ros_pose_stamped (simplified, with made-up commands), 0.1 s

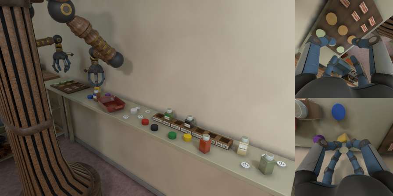R 531 158 959, 0 0 -100, 63 78 0, 28, tips 0 -23 178, 24 0 178, 1 24 179, -24 0 179. L 441 560 1035, 1 0 -100, 0 -100 0, 75, tips 0 47 179, 47 0 179, 0 -47 179, -47 0 179. Base. Camera -476 -1263 1531, 71 59 -39, 64 -77 1
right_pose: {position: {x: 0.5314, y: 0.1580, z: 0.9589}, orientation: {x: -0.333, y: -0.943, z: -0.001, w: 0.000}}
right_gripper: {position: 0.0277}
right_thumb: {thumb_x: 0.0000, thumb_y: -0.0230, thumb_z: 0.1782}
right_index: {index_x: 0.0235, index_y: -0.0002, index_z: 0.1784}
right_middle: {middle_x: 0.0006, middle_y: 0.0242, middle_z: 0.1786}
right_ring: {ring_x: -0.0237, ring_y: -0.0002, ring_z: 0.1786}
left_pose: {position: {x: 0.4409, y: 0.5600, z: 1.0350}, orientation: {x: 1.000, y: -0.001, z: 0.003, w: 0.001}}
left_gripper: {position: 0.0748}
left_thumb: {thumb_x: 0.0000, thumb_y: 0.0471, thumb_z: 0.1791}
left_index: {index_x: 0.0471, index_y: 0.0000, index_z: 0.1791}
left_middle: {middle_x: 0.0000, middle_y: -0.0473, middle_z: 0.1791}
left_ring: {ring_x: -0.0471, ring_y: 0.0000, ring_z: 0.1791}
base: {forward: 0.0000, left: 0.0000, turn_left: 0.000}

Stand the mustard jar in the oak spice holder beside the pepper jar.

right_pose: {position: {x: 0.5323, y: 0.1486, z: 0.9770}, orientation: {x: -0.341, y: -0.940, z: 0.000, w: 0.000}}
right_gripper: {position: 0.0126}
right_thumb: {thumb_x: 0.0000, thumb_y: -0.0149, thumb_z: 0.1740}
right_index: {index_x: 0.0115, index_y: 0.0008, index_z: 0.1714}
right_middle: {middle_x: -0.0003, middle_y: 0.0112, middle_z: 0.1716}
right_ring: {ring_x: -0.0097, ring_y: -0.0002, ring_z: 0.1716}
left_pose: {position: {x: 0.4409, y: 0.5601, z: 1.0349}, orientation: {x: 1.000, y: -0.001, z: 0.003, w: 0.001}}
left_thumb: {thumb_x: 0.0000, thumb_y: 0.0472, thumb_z: 0.1791}
left_index: {index_x: 0.0472, index_y: 0.0000, index_z: 0.1790}
left_middle: {middle_x: 0.0000, middle_y: -0.0474, middle_z: 0.1791}
left_ring: {ring_x: -0.0472, ring_y: 0.0000, ring_z: 0.1790}
base: {forward: 0.0000, left: 0.0001, turn_left: 0.000}
